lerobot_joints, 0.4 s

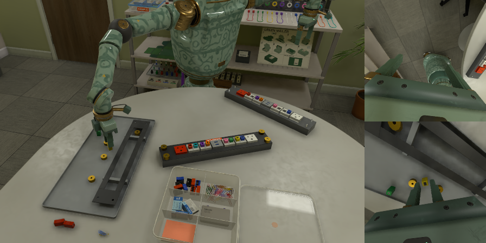R joints 73 97 -100 58 -84 71 -145, 232 -761 44, -1 0 -100, 98 -19 -1, 25. L joints 105 65 -83 119 139 -122 97, 435 293 234, 0 0 -100, 0 -100 0, 110. Torso joints 255. Base. Camera 1009 -1127 763, -57 56 -61, 69 72 1
{"right_j1.pos": 72.5, "right_j2.pos": 97.4, "right_j3.pos": -100.1, "right_j4.pos": 57.9, "right_j5.pos": -84.2, "right_j6.pos": 71.3, "right_j7.pos": -145.4, "right_grip.pos": 23, "left_j1.pos": 105.5, "left_j2.pos": 64.7, "left_j3.pos": -83.4, "left_j4.pos": 119.5, "left_j5.pos": 138.7, "left_j6.pos": -121.5, "left_j7.pos": 97.3, "left_grip.pos": 100, "t1.pos": 254.9, "forward.pos": 0.0, "left.pos": 0.0, "turn_left.pos": 0.0}

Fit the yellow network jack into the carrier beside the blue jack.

{"right_j1.pos": 72.0, "right_j2.pos": 96.3, "right_j3.pos": -101.7, "right_j4.pos": 57.0, "right_j5.pos": -81.8, "right_j6.pos": 69.4, "right_j7.pos": -145.6, "right_grip.pos": 23, "left_j1.pos": 105.5, "left_j2.pos": 64.6, "left_j3.pos": -83.4, "left_j4.pos": 119.5, "left_j5.pos": 138.7, "left_j6.pos": -121.5, "left_j7.pos": 97.3, "left_grip.pos": 100, "t1.pos": 254.9, "forward.pos": 0.0, "left.pos": 0.1, "turn_left.pos": 0.0}
